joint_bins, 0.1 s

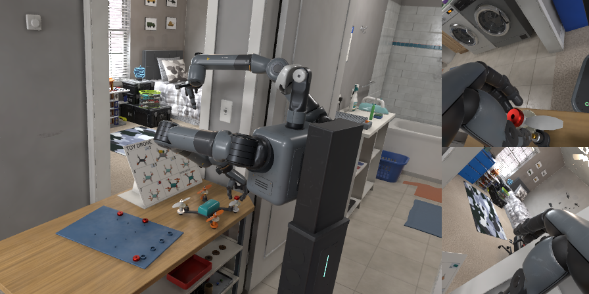R joints 142 21 -134 58 -75 70 -110, 685 -25 470, 24 -36 -90, 86 -36 37, 96, tips 17 -13 122, 29 106 123, 6 107 125, -18 107 121. L joints 83 41 -104 99 -53 41 99, 354 -60 85, 3 1 -100, 61 79 2, 34, tips 17 -22 124, 26 -71 125, 6 -72 124, -13 -40 67. Torso joints 634. Base. Camera -689 1024 828, 70 -64 -32, -65 -75 8

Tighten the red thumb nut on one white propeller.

128 128 128 127 128 128 128 255 128 128 128 128 128 128 128 128 128 128 128 128 128 129 128 129 127 126 130 88 128 128 128 128 128 128 128 128 128 128 128 128 128 128 128 128
